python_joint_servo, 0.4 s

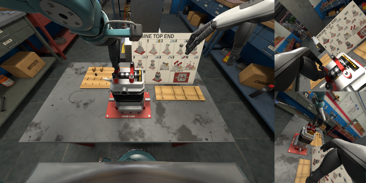R joints 124 67 -79 117 115 -76 -4, 432 -216 329, 0 0 -100, 50 87 0, 96, tips 16 -12 123, 21 105 124, 4 106 126. L joints 143 29 -104 125 85 -78 97, 453 73 282, 0 0 -100, -100 -1 0, 11, tips 15 -30 124, 14 -69 127, 7 -43 74. Torso joints 212. Base. Head 0 55. Camera 181 1 495, 57 0 -82, 0 -100 0
right.servo_j([2.157, 1.171, -1.378, 2.047, 2.016, -1.324, -0.071])
right.gripper.move(0.096)
right.move_thumb(0.016, -0.012, 0.123)
right.move_index(0.021, 0.105, 0.124)
right.move_middle(0.004, 0.106, 0.126)
left.servo_j([2.494, 0.498, -1.816, 2.176, 1.489, -1.368, 1.686])
left.gripper.move(0.011)
left.move_thumb(0.015, -0.030, 0.124)
left.move_index(0.014, -0.069, 0.127)
left.move_middle(0.007, -0.043, 0.074)
torso.move(0.212)
base.move(0.000, 0.000, 0.000)
head.move(0.001, 0.959)

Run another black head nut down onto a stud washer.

right.servo_j([2.157, 1.168, -1.379, 2.046, 2.013, -1.323, -0.069])
right.move_thumb(0.016, -0.013, 0.123)
right.move_index(0.021, 0.106, 0.124)
right.move_middle(0.004, 0.107, 0.126)
left.servo_j([2.475, 0.564, -1.850, 2.144, 1.462, -1.338, 1.592])
left.gripper.move(0.008)
left.move_thumb(0.014, -0.030, 0.124)
left.move_index(0.015, -0.064, 0.125)
head.move(-0.001, 0.960)
